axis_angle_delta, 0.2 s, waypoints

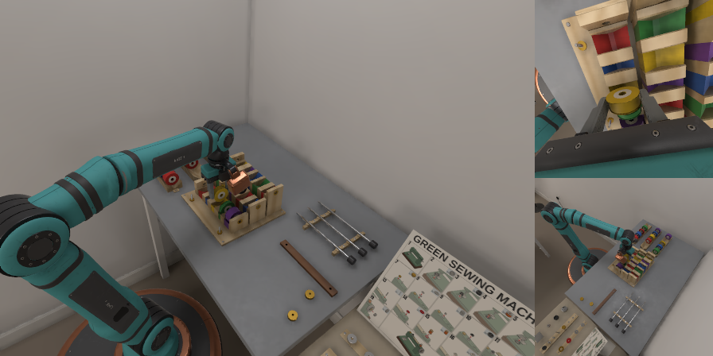R 348 267 92, 0 0 -100, 92 38 0, 55. Camera 246 -585 811, 24 76 -61, 96 -26 6

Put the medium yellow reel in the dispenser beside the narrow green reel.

position: 0.0 0.0 -2.6; rotation: 0.76 -0.25 0.61 0.2; gripper: 4.5
